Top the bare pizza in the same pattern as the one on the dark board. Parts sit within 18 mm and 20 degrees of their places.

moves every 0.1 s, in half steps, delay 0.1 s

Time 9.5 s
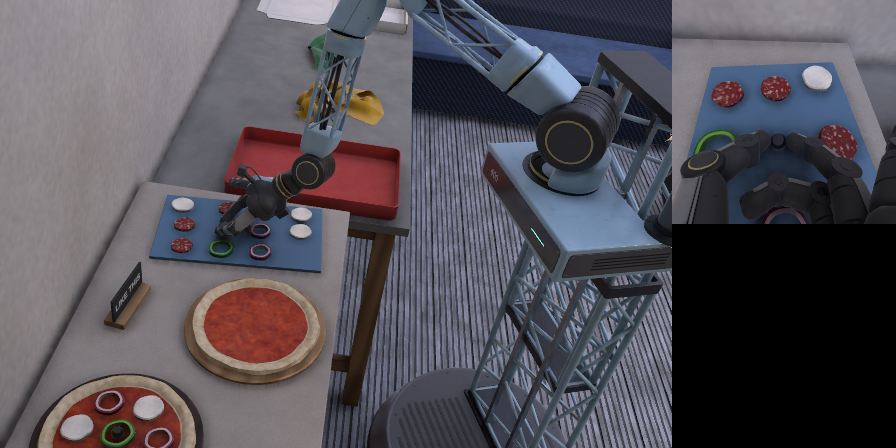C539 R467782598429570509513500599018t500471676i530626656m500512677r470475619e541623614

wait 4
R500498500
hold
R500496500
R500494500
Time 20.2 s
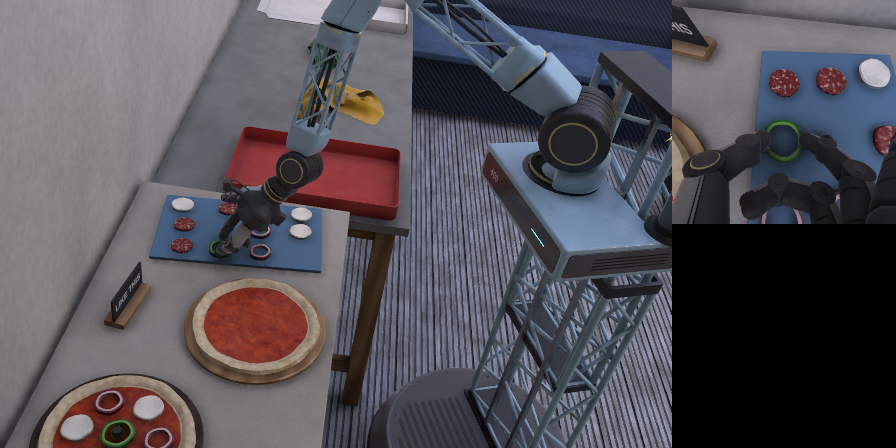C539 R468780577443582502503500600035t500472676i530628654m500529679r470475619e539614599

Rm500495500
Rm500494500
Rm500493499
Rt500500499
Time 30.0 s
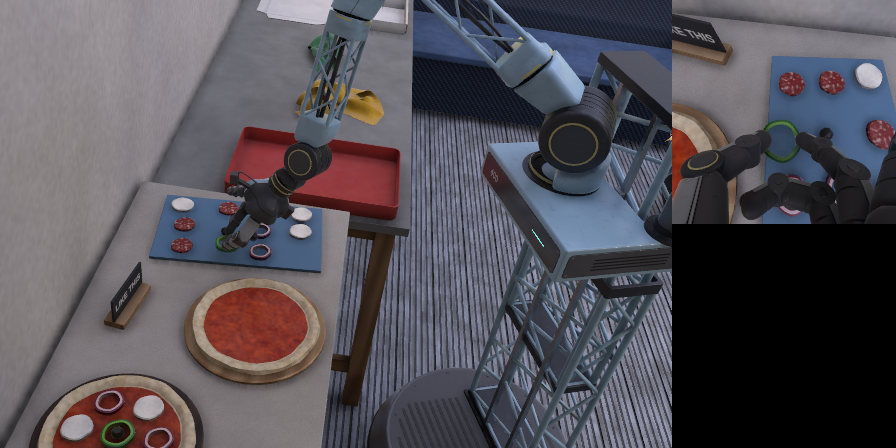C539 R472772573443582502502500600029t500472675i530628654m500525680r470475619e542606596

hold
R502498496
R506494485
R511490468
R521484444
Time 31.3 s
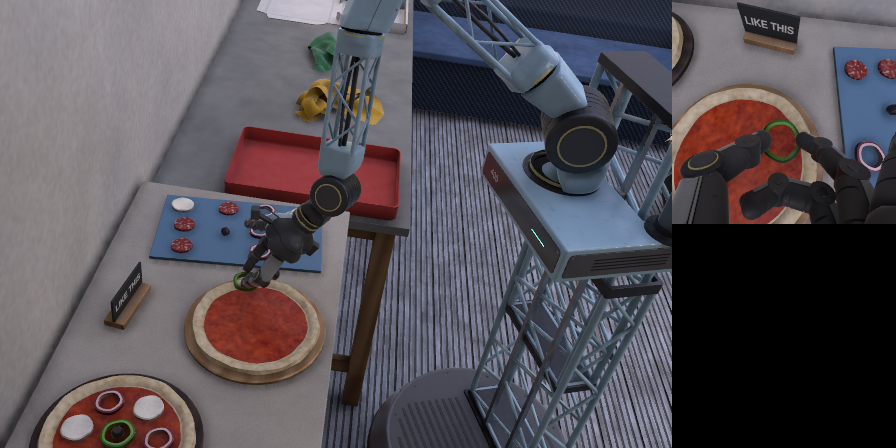C539 R487766535443582501502500600029t500472675i530628654m500525680r470475619e540599568

R523532434e477530441
R513540458e473538465
R507542479e473542487
R502532494e479532498
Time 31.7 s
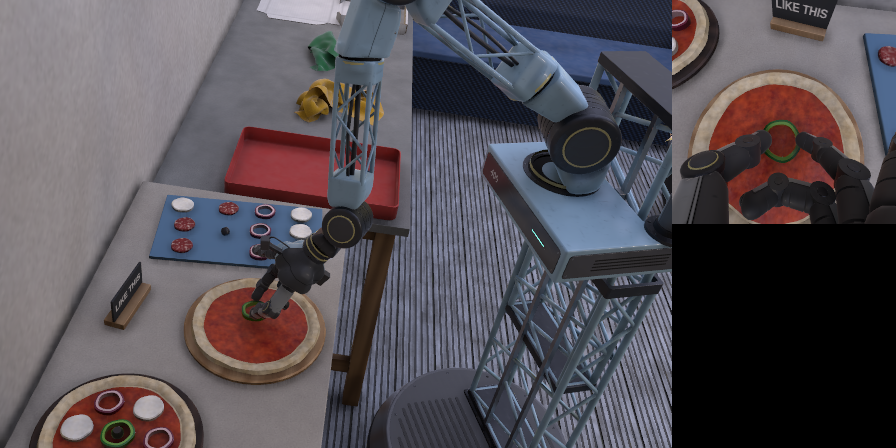C539 R492772520443582500501500600029t500472675i530628654m500525680r470475619e536605556

R503520499e487520499
Re495508502
hold
hold
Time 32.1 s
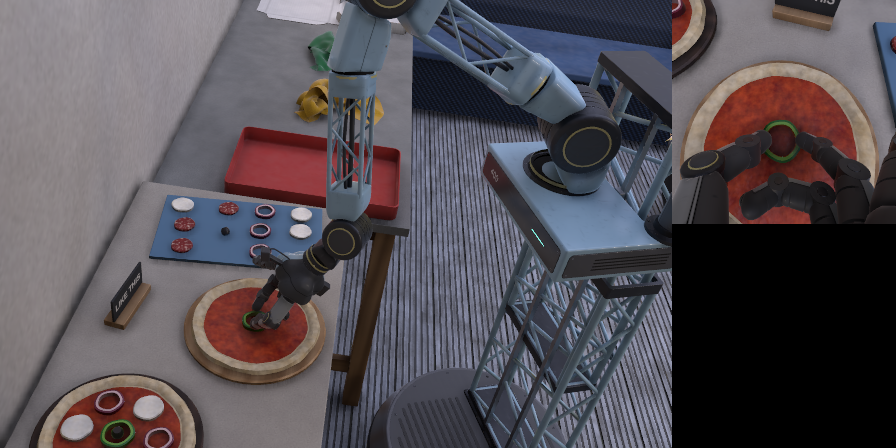C539 R492777519443582500501500600029t500472675i530628654m500525680r470475619e533610555

R500500500
Rt500498502m500503500
Rm500505500
Rt500499502
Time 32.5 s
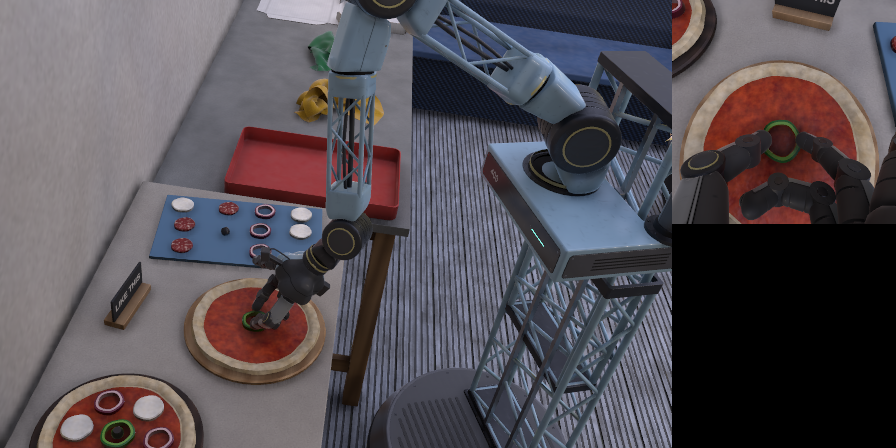C539 R492777519443582500501500600030t500472675i530628654m500526680r470475619e532610555

Rt500499501m500503500
Rm500500499
hold
Rt500500499
Rm500500499
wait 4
R500502500
hold
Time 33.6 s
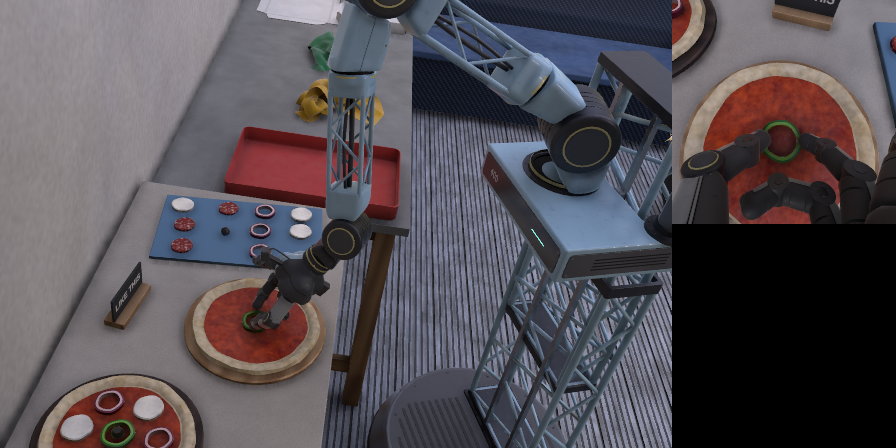C539 R492777519443582500501500600034t500471676i530628654m500529678r470475619e532610555

hold
hold
Rm500497501
hold
Rm500497501
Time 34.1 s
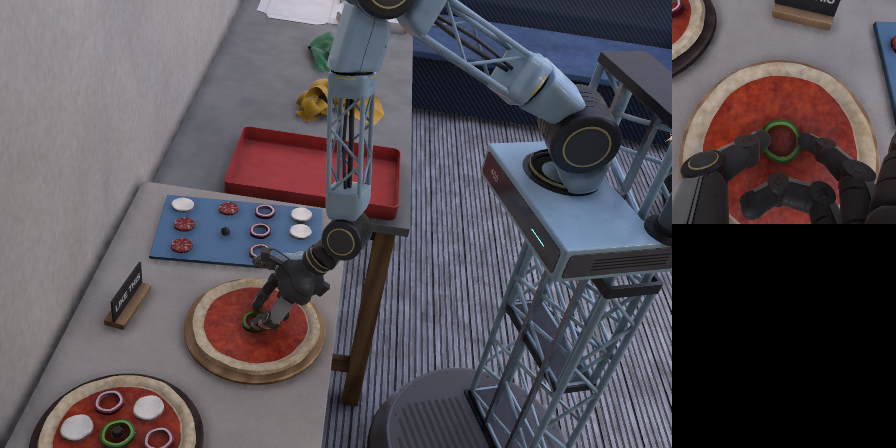C539 R492778519443582500501500600033t500471676i530628654m500527679r470475619e532611555

Rm500496500
Rm500495500
Rt500501500
Rm500495500
Rt500503500m500494499
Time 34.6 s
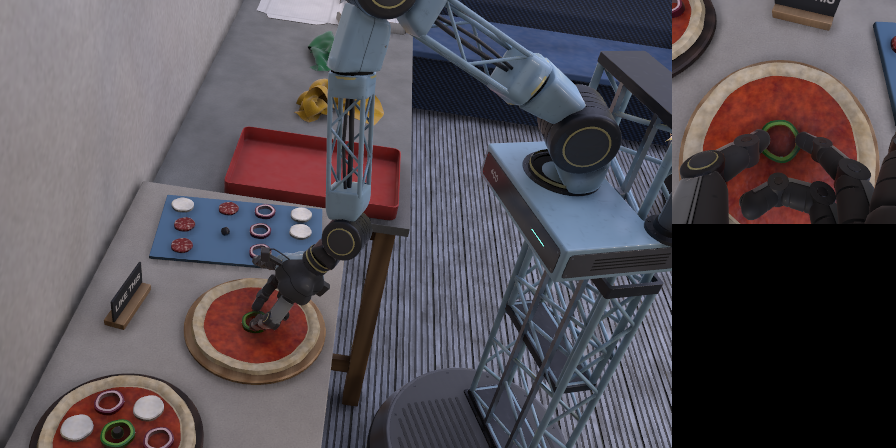C539 R492777519443582500501500600031t500470676i530628654m500524680r470475619e532611555

Rt500504500
R500500500t500506500
Rt500507499
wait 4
R500498500
hold
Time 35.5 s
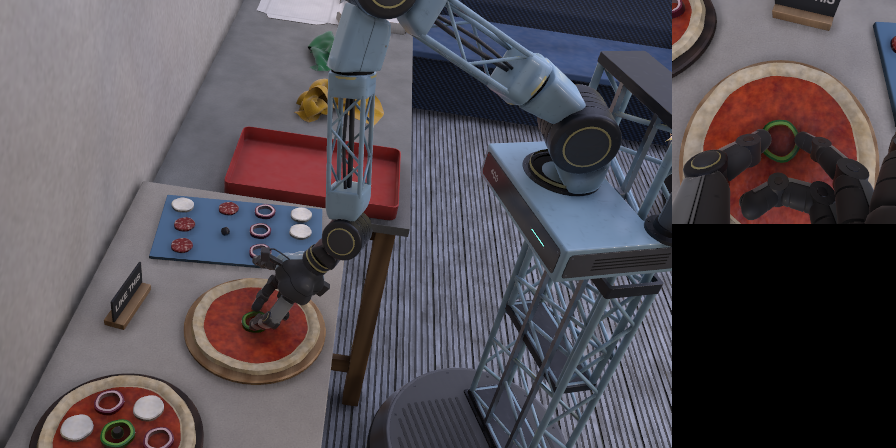C539 R492777519443582500501500600029t500472677i530628654m500524680r470475619e532611555

hold
hold
R500498500
hold
hold
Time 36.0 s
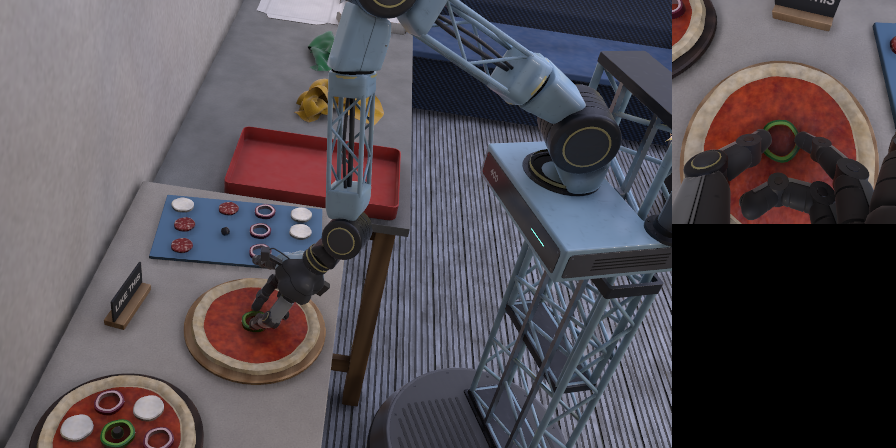C539 R492777519443582500501500600029t500472677i530628654m500524680r470475619e533610555

R500498500
hold
R500496500
R500492500
R496488500
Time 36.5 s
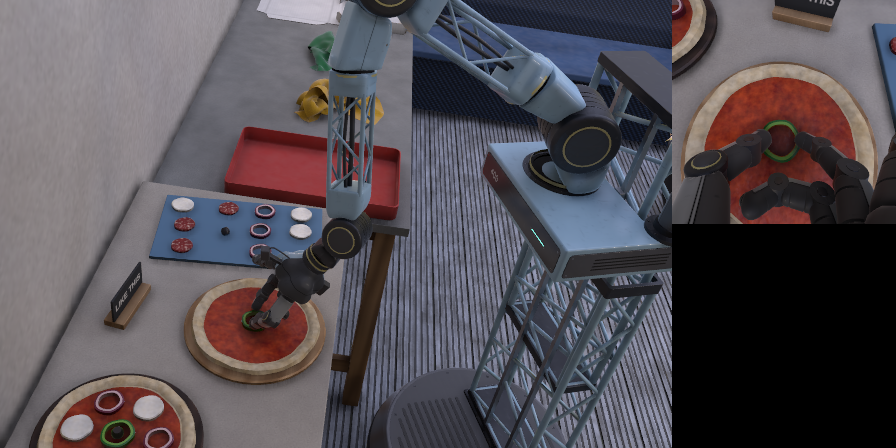C539 R492777519443582500501500600029t500472677i530628654m500524680r470475619e533610555

R487488501
R474490500
R459494500
R447498502
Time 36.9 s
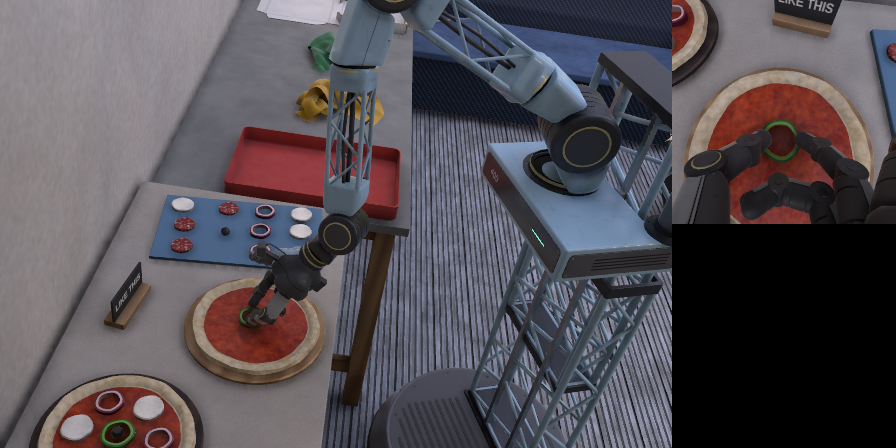C539 R488774519443582500501500600029t500472677i530628654m500524680r470475619e534607555

R446504504
R450510501
R461512499
R474510500
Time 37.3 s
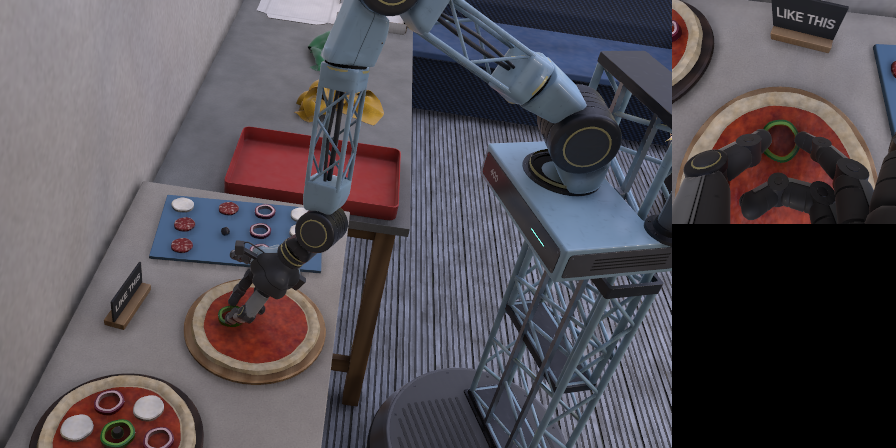C539 R479775519443582500501500600029t500472677i530628654m500524680r470475619e533609554

R486508503
R495506502
R500504500
hold
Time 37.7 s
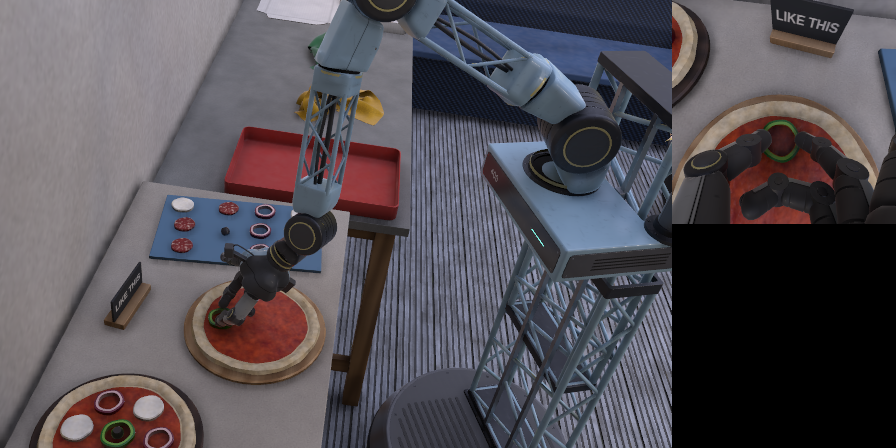C539 R475777520443582500501500600029t500472677i530628654m500524680r470475619e532611554

R500500500
hold
Rt500497500m500503500
Rt500495500m500505500
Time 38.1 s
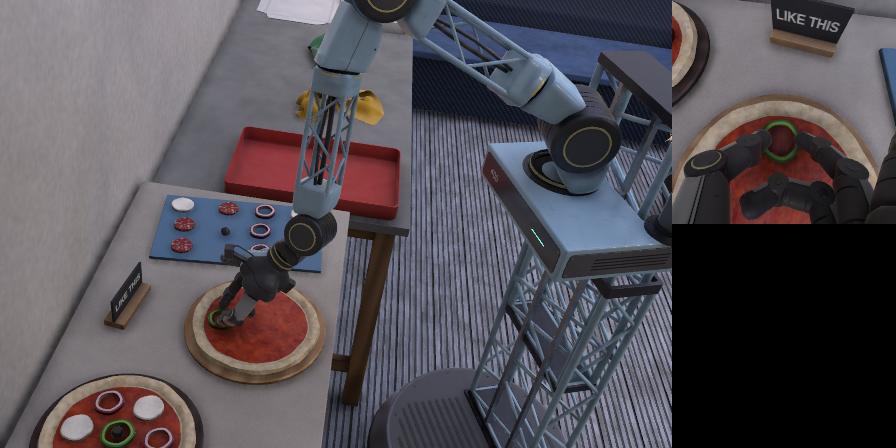C539 R475777519443582500501500600029t500472677i530628654m500524680r470475619e532612554

Rt500494500
Rt500498500
Rt500502500m500501499
Rt500503499m500501499
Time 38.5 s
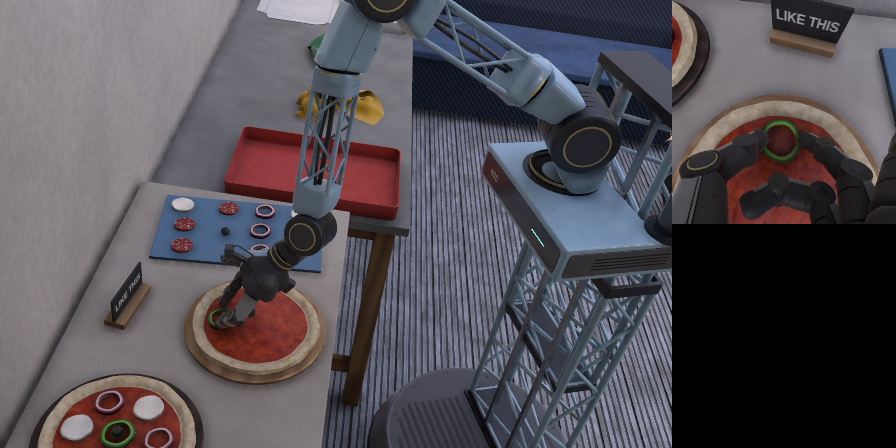C539 R475777519443582500501500600036t500470676i530628654m500529679r470475619e532612554

Rt500503499m500501499
Rm500500499
hold
Rm500499499
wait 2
R499486502
R500472506
R500460526500502504500
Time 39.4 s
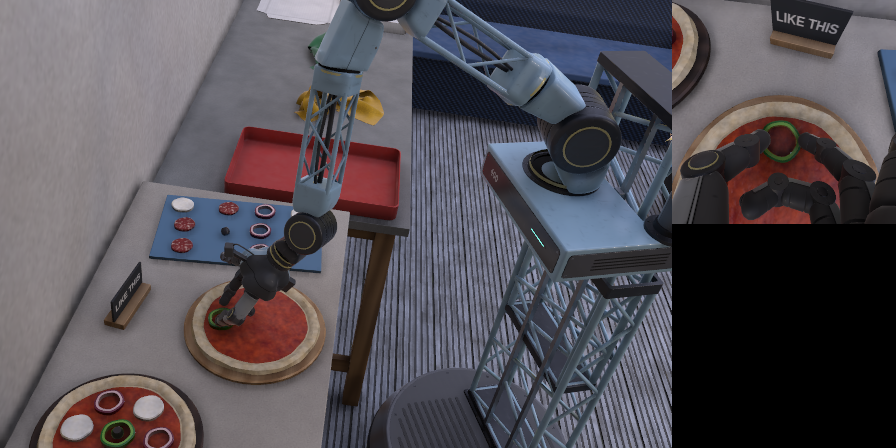C539 R475775520443582500501500600034t500471676i530628654m500528678r470475619e532611554

R500458552501504509500
R498464582502506512500
R499478601502506512500
R499490610500504511500
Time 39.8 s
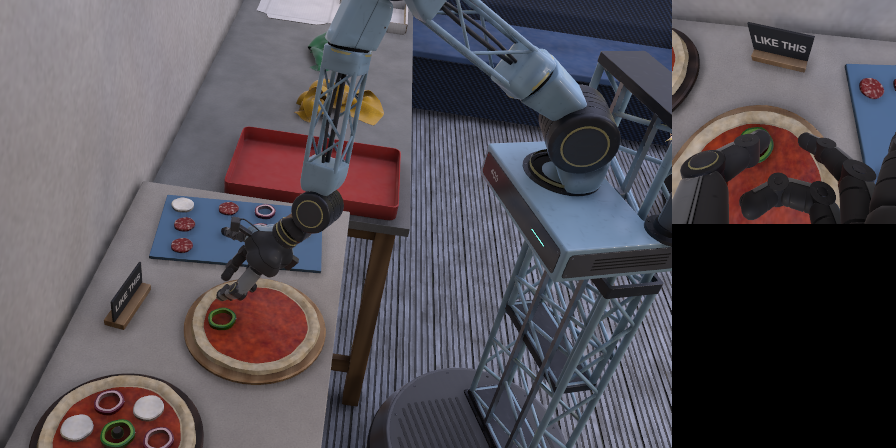C539 R474768533438579503504499600034t500471676i530628654m500528678r470475619e536604562

R497496611501504509500
R499502612501504509500
R498504610501504509500
R499510612500504506500
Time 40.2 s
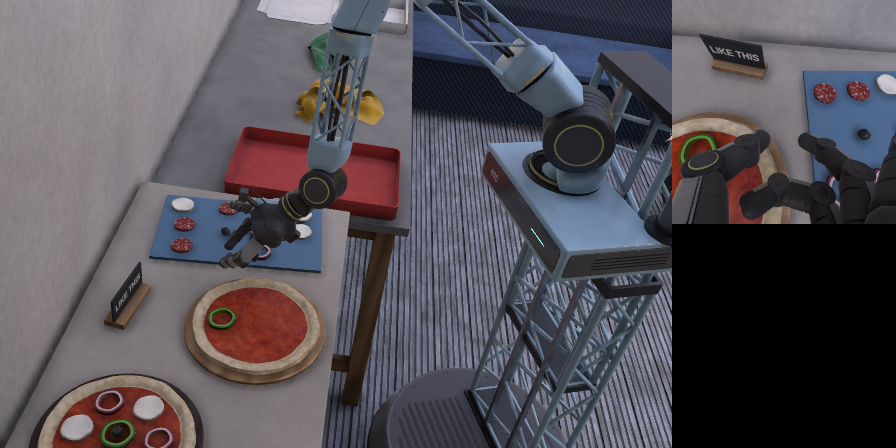C539 R474767556433574505507499600034t500471676i530628654m500528678r470475619e538605580

R499514612500504506500
R498516608500502506500
R498518599500502506500
R499520584500502504500
